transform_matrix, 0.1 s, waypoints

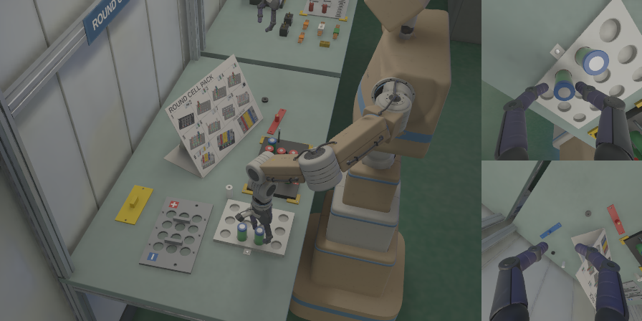R 533 -356 333, 24 -1 -97, -68 72 -17, 44, tips 0 -30 146, 0 30 147. L 340 461 64, 1 0 -100, 71 -70 1, 43, tips 0 30 146, 0 -30 147. Base. Camera 147 1421 1369, 18 -68 -71, -96 -26 0
right matrix: -0.697 -0.676 0.239 0.533 -0.698 0.716 -0.007 -0.356 -0.167 -0.171 -0.971 0.333; gripper: 0.044; thumb: 0.000 -0.030 0.146; index: 0.000 0.030 0.147
left matrix: 0.704 0.710 0.005 0.340 0.710 -0.704 -0.004 0.461 0.001 0.006 -1.000 0.064; gripper: 0.043; thumb: 0.000 0.030 0.146; index: 0.000 -0.030 0.147
base: 0.000 0.000 0.000

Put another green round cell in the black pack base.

right matrix: -0.702 -0.669 0.243 0.533 -0.691 0.723 -0.004 -0.356 -0.173 -0.171 -0.970 0.333; thumb: 0.000 -0.031 0.146
left matrix: 0.703 0.711 -0.003 0.341 0.711 -0.703 -0.009 0.459 -0.008 0.004 -1.000 0.064; gripper: 0.044; thumb: 0.000 0.030 0.145; index: 0.000 -0.030 0.146
base: 0.000 -0.001 0.000
